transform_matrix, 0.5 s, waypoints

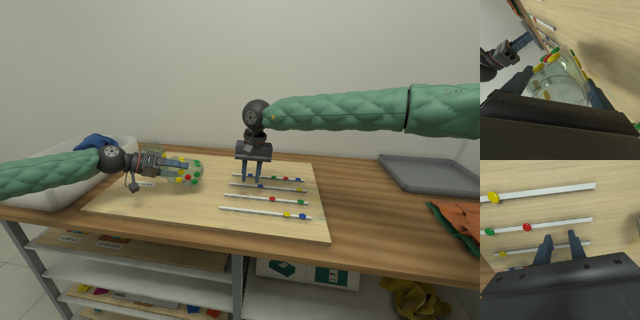R 736 189 894, -4 7 -100, -26 96 7, 31. L 699 425 900, 55 -76 -34, 43 61 -66, 100. Camera 148 35 1264, 85 27 -45, 31 -95 0
right matrix: -0.964 -0.262 -0.038 0.736 -0.264 0.962 0.065 0.189 0.020 0.073 -0.997 0.894; gripper: 0.031
left matrix: -0.715 0.432 0.549 0.699 -0.216 0.611 -0.761 0.425 -0.665 -0.663 -0.344 0.900; gripper: 0.100

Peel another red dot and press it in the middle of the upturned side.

right matrix: -0.990 -0.140 0.004 0.739 -0.140 0.990 -0.032 0.113 0.001 -0.033 -0.999 0.841
left matrix: -0.714 0.426 0.555 0.698 -0.224 0.612 -0.759 0.425 -0.663 -0.666 -0.341 0.901; gripper: 0.090
